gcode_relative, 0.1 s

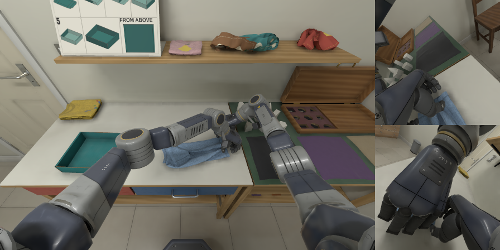R 617 -187 848, 0 8 -100, 2 100 8, 28, tips 15 25 124, 21 68 125, 4 69 125, -13 69 122, -28 71 110. L 522 -200 847, -1 8 -100, -10 99 8, 28, tips 15 -25 124, 21 -68 125, 4 -68 125, -13 -69 122, -27 -71 109. Base. Head 0 46. Camera 116 -2 1447, 69 0 -72, 0 -100 0

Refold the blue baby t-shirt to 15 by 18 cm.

T1 G91 G1 X-0.2 Y0.0 Z-3.6 A0.0 B0.0 C0.0 S27.7
T2 G91 G1 X-0.4 Y0.5 Z-3.5
